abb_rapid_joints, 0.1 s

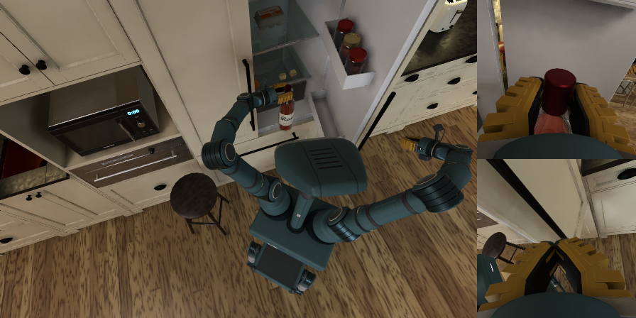R joints 13 10 -15 106 48 70 -98, 501 -280 1213, 34 79 -51, 79 -53 -30, 0. L joints 0 -18 -21 127 75 54 -117, 439 255 1353, 74 -67 -10, -67 -74 0, 27. Torso joints 157. Camera -311 -17 2247, 36 30 -88, 48 -87 -11
T_ROB_R: MoveAbsJ [13.3,10.2,-14.7,106.3,47.9,69.7,-98.5], vmax, fine, tool0;
T_ROB_R: g_MoveTo 0.0;
T_ROB_L: MoveAbsJ [0.4,-17.5,-20.7,126.8,74.8,53.6,-117.1], vmax, fine, tool0;
T_ROB_L: g_MoveTo 26.7;
Set_torso [156.9];

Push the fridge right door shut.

T_ROB_R: MoveAbsJ [15.3,15.2,-12.9,105.9,54.4,73.9,-109.3], vmax, fine, tool0;
T_ROB_R: g_MoveTo 0.3;
T_ROB_L: MoveAbsJ [5.6,-21.6,-24.7,130.4,71.7,59.0,-119.8], vmax, fine, tool0;
T_ROB_L: g_MoveTo 5.0;
